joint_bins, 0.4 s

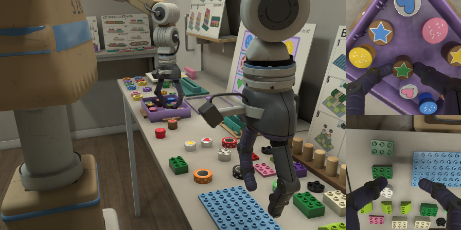R joints 108 51 -123 123 -67 -2 69, 312 -330 118, 0 0 -100, 0 100 0, 43, tips 0 -30 146, 0 29 146. L joints 88 50 -118 96 -60 -4 90, 365 377 30, 0 0 -100, -71 70 0, 24, tips 0 20 146, 0 -21 146. Torso joints 592. Base. Camera 111 -656 363, 23 91 -33, 96 -26 -5

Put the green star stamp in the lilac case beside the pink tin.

128 128 128 128 128 128 128 87 128 128 128 128 128 128 128 128 128 128 128 128 128 65 128 140 131 128 112 133 128 128 128 128
